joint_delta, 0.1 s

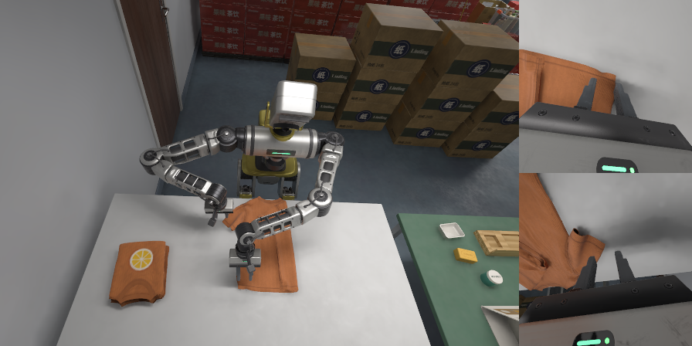R joints 69 71 -75 137 90 -91 64, 271 -232 867, -13 7 -99, 1 -100 -7, 34. L joints 88 -15 -98 56 69 -78 74, 528 -128 868, 40 4 -92, 0 -100 -5, 33. Torso joints 353. Base. Camera 838 -180 1892, -62 9 -78, 2 99 10

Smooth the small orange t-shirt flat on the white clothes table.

R495487496497496501511500 L488459493440488513487500 B500500500
